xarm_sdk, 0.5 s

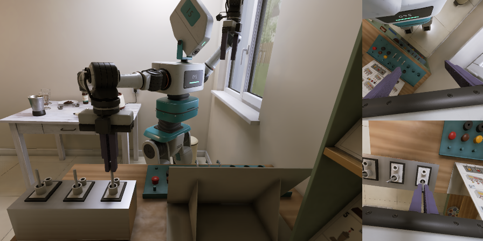R 297 -667 227, 0 0 -100, 78 63 0, 6. L 320 40 546, 0 0 -100, 0 100 0, 128. Base. Camera 720 -933 539, -54 78 -33, 81 59 5
right.set_servo_cartesian([297.2, -666.7, 226.7, -179.9, -0.1, 128.9])
right.set_gripper_position(42)
left.set_servo_cartesian([319.8, 40.0, 545.6, 180.0, 0.0, -179.9])
left.set_gripper_position(850)
base.move(0.0, 0.0, 0.0)

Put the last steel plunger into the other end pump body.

right.set_servo_cartesian([297.1, -667.1, 197.7, -180.0, 0.0, 128.9])
right.set_gripper_position(2)
base.move(-0.2, 0.0, 0.0)
